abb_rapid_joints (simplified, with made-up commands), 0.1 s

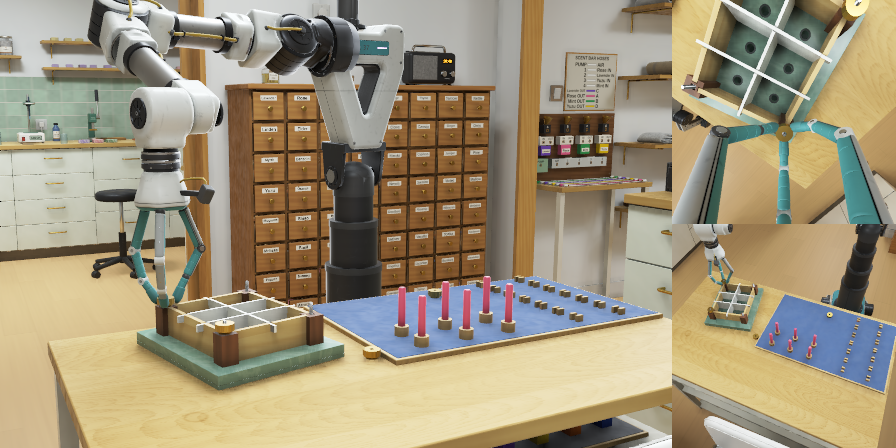R joints 27 96 -52 100 91 -63 96, 362 -659 840, 0 0 -100, -1 -100 0, 20, tips 0 -15 198, 14 9 199, -15 8 199. Torso joints 384. Base. Camera 1464 -1134 1145, -80 58 -16, 59 81 0
MoveAbsJ [27.0,96.4,-52.5,100.3,90.9,-62.9,96.5], v10, fine, tool0;
g_MoveTo 19.9;
Set_thumb [0.0,-15.3,198.4];
Set_index [13.9,9.1,198.6];
Set_middle [-14.9,8.5,199.0];
Set_torso [383.8];
Set_base [0.0,0.0,0.0];

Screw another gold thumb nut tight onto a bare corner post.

MoveAbsJ [26.7,97.0,-52.7,100.7,91.1,-62.2,108.5], v30, fine, tool0;
g_MoveTo 41.3;
Set_thumb [0.0,18.7,183.4];
Set_index [-25.5,-16.2,175.9];
Set_middle [27.2,-16.2,174.7];
Set_base [-0.1,0.0,0.0];
